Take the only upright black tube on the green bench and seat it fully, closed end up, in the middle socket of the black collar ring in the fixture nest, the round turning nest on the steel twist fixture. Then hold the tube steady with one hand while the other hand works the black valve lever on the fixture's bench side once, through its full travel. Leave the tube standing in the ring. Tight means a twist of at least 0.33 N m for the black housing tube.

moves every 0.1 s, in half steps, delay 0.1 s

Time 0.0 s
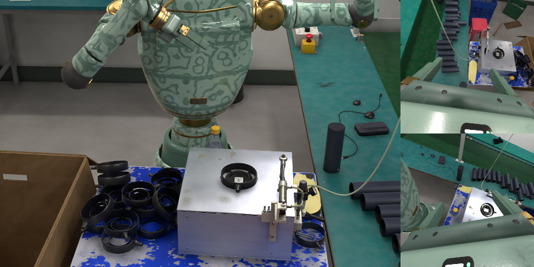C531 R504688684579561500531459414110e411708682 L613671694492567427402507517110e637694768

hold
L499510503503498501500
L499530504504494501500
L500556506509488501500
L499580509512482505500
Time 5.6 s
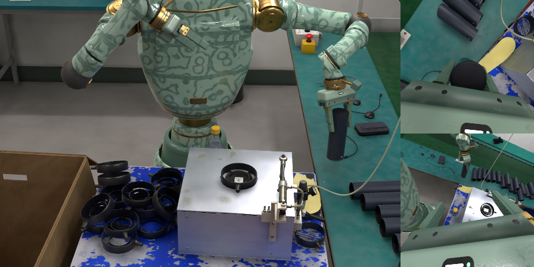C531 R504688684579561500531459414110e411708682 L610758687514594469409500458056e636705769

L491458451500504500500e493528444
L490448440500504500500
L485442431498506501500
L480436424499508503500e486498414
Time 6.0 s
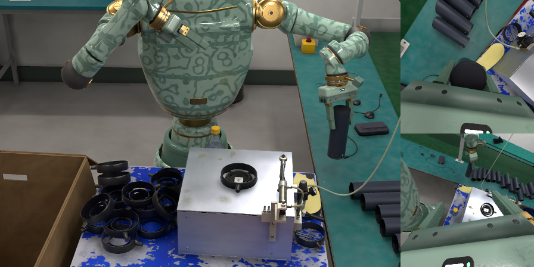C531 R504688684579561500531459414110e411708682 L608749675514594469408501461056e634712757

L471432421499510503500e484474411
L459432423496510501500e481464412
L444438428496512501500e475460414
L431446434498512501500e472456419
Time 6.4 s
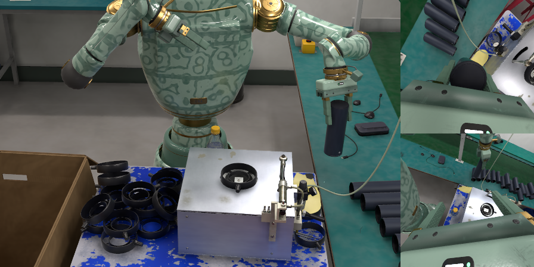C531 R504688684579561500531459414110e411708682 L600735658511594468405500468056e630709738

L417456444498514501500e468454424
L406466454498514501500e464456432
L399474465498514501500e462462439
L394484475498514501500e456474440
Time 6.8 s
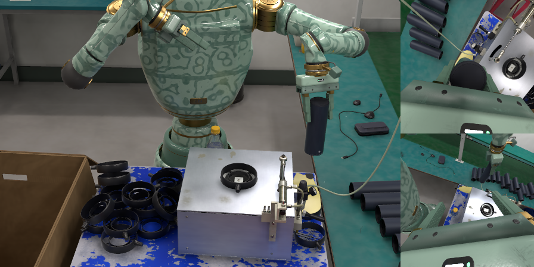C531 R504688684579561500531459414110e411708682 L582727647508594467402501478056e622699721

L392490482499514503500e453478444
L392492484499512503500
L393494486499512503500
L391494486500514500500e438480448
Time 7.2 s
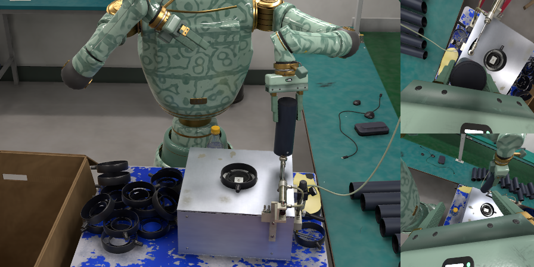C531 R504688684579561500531459414110e411708682 L558725643504594466401500488056e612694708

L395494487500514500500e437478453
L400494488498512501500
L419496490499510503500
L443496493501506502500
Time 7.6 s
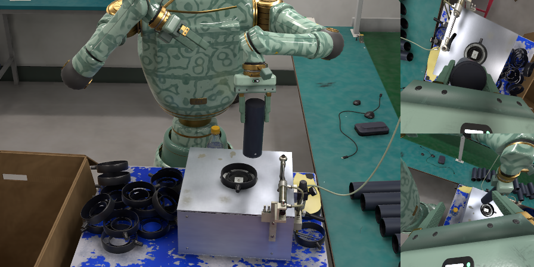C531 R504688684579561500531459414110e411708682 L536724640501594466400501497056e598690698

L468496498500504500500
hold
hold
hold
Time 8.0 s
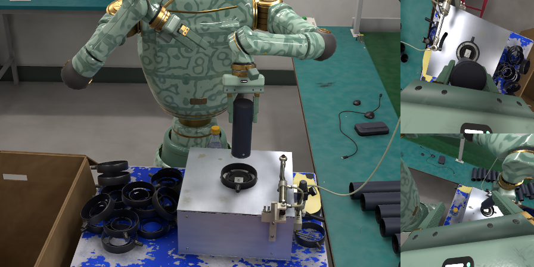C531 R504688684579561500531459414110e411708682 L530724640501594466400501500056e592690695

hold
hold
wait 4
L498502492494500500500
L495506478485500500500e500504500
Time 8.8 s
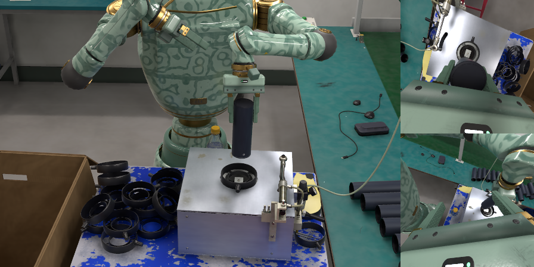C531 R504688684579561500531459414110e411708682 L530724639501594465400500499056e592690695

L493516464477500499500e500506500
L492522461473500500500e500510500
L494532473481500500500e503510501
L498536488489500499500e503506501
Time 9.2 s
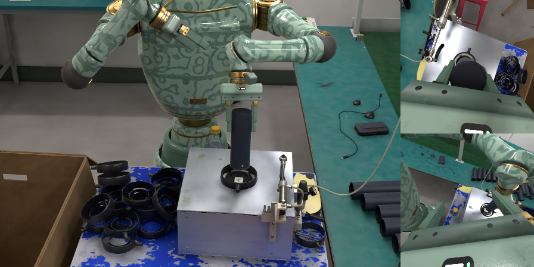C531 R504688684579561500531459414110e411708682 L529730632500587450400500500056e592692695

L499534498e505504503
L499526504e503504501
L499516511e505504503
L498508515
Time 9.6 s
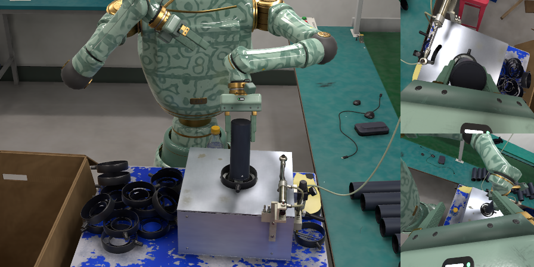C531 R504688684579561500531459414110e411708682 L528735632500586448400500500056e592693695

L500504519
L500502519
L500504508504500501500
L500510500511500501500
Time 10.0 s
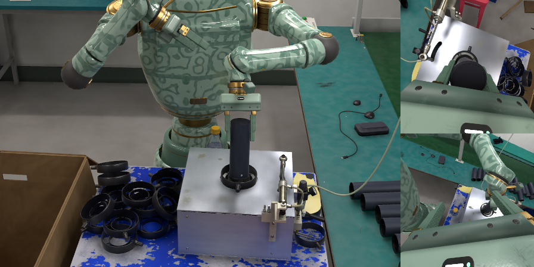C531 R504688684579561500531459414110e411708682 L528736635500585447400500500056e594693696

L500514492519500500500
L500514485523500501500
L499516484525500500500
L500516485523500501500
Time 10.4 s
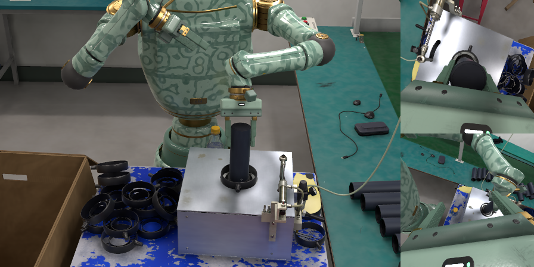C531 R504688684579561500531459414110e411708682 L528739631500591458400500500056e591694694

L498508492
L498502501506500500500
hold
hold
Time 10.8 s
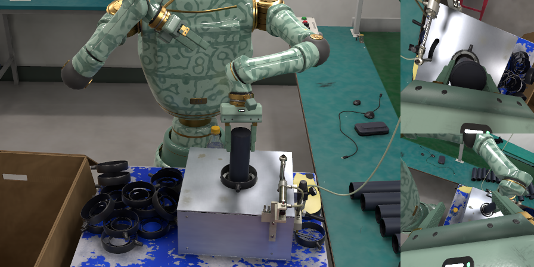C531 R504688684579561500531459414110e411708682 L528741629500594465400500499056e587693693

L501512502
L500526500
L501534497
L501534497
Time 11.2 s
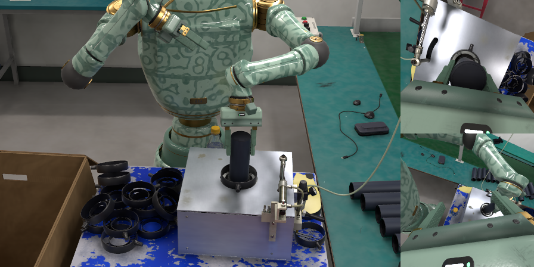C531 R504688684579561500531459414110e411708682 L528745629500594466400500500056e586695693

L500528500
L500520500
L500522500500510500500
L501520497503520503500
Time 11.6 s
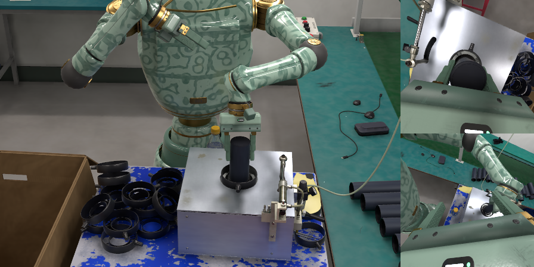C531 R504687684580561500531459414110e411708682 L528748629501594465400501500056e586698692

L499520498503528503500
L499520498501534502500
L499520498501536504500
L500520500501536504500
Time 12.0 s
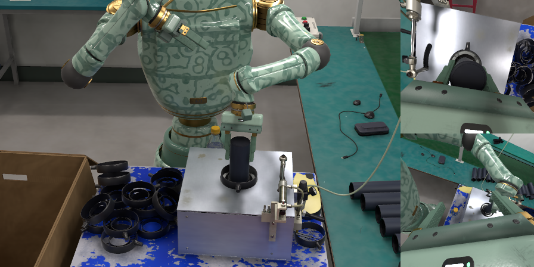C531 R504688684579561500531459414110e411708682 L528748629493594466403501522056e588698693

L500520500501534504500
L500520500501532504500
L502520499501526504500
L501518497501520504500
